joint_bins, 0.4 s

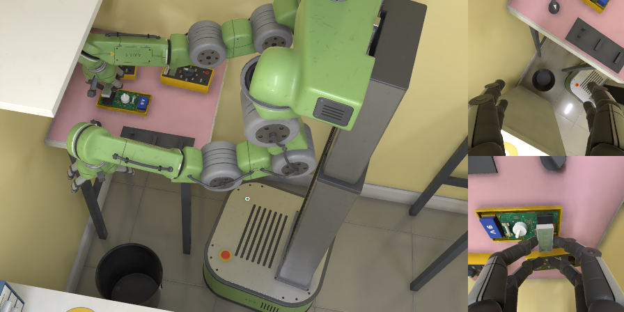R joints -26 37 27 34 115 128 147, 612 -27 69, 6 -34 -94, 98 17 0, 21, tips 19 -18 147, 18 19 147, -18 11 144, -18 -12 144. L joints 24 -25 82 62 130 155 138, 460 299 141, 15 -21 -97, -76 -65 3, 126, tips 18 74 147, 18 -74 147, -18 -74 147, -18 74 147. Torso joints 698. Base. Camera -10 858 1366, 12 -51 -85, -94 -33 7

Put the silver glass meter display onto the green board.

131 136 116 125 139 120 130 13 128 125 130 128 134 130 128 134 130 128 122 130 128 128 128 128 128 128 128 255 128 128 128 128 128 128 128 128 128 128 128 128 128 128 128 128
